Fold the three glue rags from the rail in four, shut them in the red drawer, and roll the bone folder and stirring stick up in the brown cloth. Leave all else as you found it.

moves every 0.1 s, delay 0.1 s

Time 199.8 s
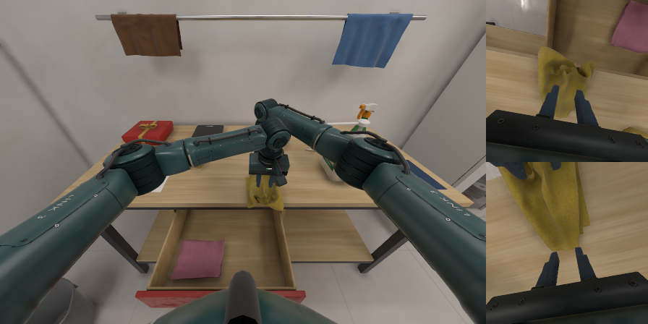C538 R521599379499600509400498509030e563549311 L519599347499598520400497508030e449551311 E500538

R514490490506516504500 L489493492505516505500
R518491486506517504500 L487494490505517505500
R521492483505517504500e543500490 L485495488505516505500
R523492481505516504500e541500488 L484495487505516505500
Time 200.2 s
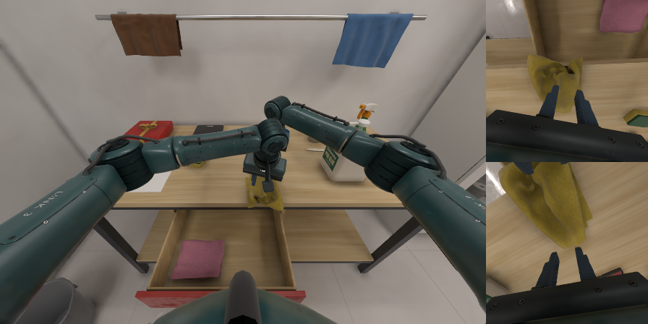C538 R528595373497598518406491532030e580550308 L514597343497596528405488530030e442549311 E500538

R523493479505516503500 L483495486505516505500
R523495478505516503500 L484495485505516505500
R520495478505516503500 L485497485505516505500
R518495478506517504500 L487498485505516505500
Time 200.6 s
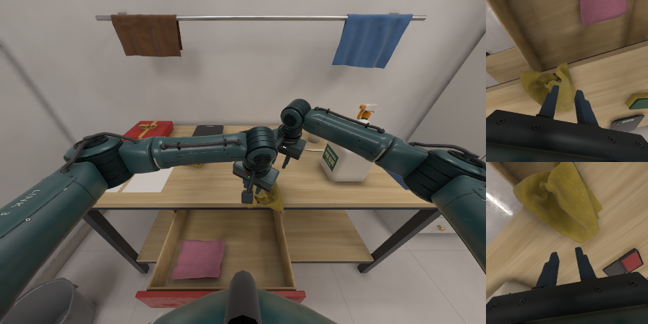C538 R537593364498596527416483552030e595551301 L507595337498593536416479550030e434548311 E500538

R513497478506517504500 L490498486505516505500
R509498480505516504500 L492498488505516506500
R504499481506515505500 L494499491505515507500
R501499482507514507500 L496500492506513508500e500489501
